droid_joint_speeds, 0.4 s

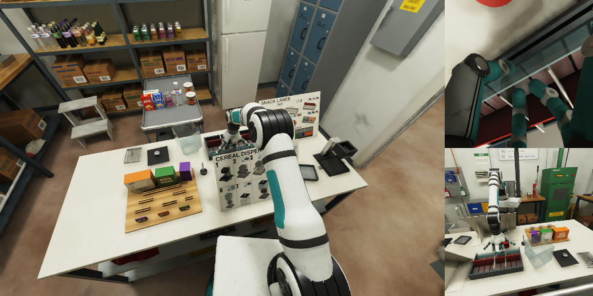R joints -16 57 72 1 47 -5, 712 184 63, 7 3 -100, 94 34 8, 27, tips 0 -22 147, 109 -35 133, 12 17 146, -12 17 146, -111 -36 131. Torso joints 771. Base. Camera 22 193 854, 65 4 -76, 7 -100 0

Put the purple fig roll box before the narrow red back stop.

[-0.04, -0.27, 0.10, 0.01, 0.18, -0.14, 0.62, 0.000, -0.034, 0.000, -0.003, -0.001, 0.003, 0.020, 0.029, 0.001, -0.020, 0.028, 0.001, 0.000, 0.000, 0.000, 0.000, 0.000, 0.000, 0.000]
